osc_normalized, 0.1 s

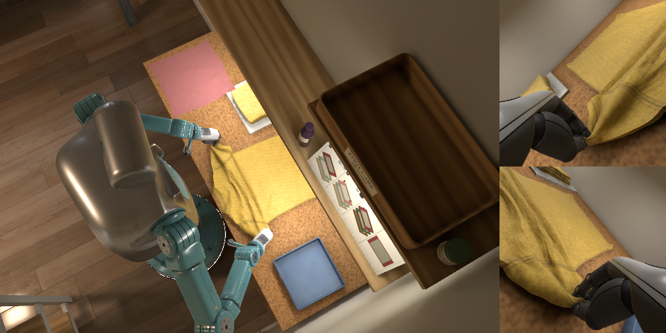R 275 -339 20, 0 0 -100, 98 17 0, 0, tips 16 45 122, 25 54 125, 5 53 124. L 345 115 22, -1 -5 -100, -95 31 0, 0, tips 7 -50 120, 18 -52 125, 3 -55 126. Base. Camera 108 -497 1698, 17 25 -95, 81 -59 -1

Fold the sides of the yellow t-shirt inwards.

[0.006, 0.011, 0.000, 0.000, 0.000, 0.000, 1.00, 0.000, 0.000, 0.000, 0.000, 0.000, 0.000, 0.000, 0.000, 0.000, -0.005, -0.011, -0.006, 0.000, 0.000, 0.000, 1.00, 0.000, 0.000, 0.000, 0.000, 0.000, 0.000, 0.000, 0.000, 0.000, 0.000, 0.000, 0.000]
